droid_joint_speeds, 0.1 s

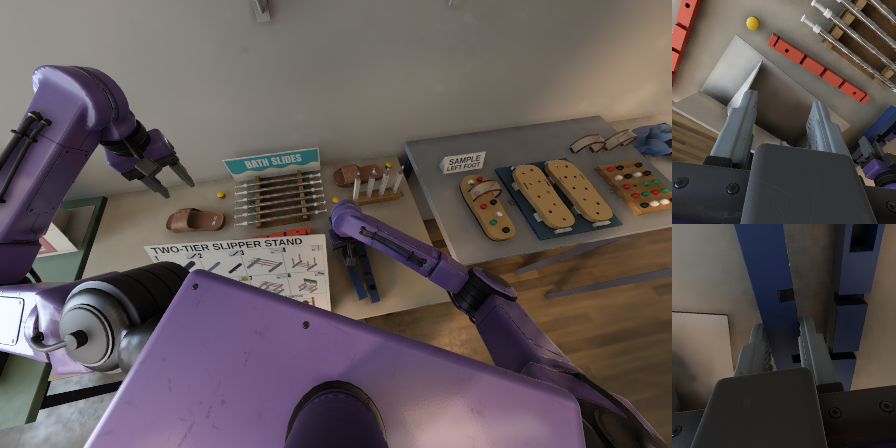R joints 44 7 101 89 -99 -112 77, 376 71 47, 0 0 -100, 59 -81 0, 27. L joints 123 114 78 129 -29 -147 127, 300 460 332, 0 0 -100, 77 -64 0, 46. Torso joints 834. Base. Head 17 63. Camera 111 19 749, 43 13 -89, 30 -96 0

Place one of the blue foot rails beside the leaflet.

[0.43, 0.10, 0.00, 0.41, 0.71, -0.76, 0.74, 0.87, 0.01, -0.01, -0.02, -0.01, -0.01, 0.01, -0.01, 0.51, 0.001, 0.000, 0.000, 0.00, 0.00, 0.00]
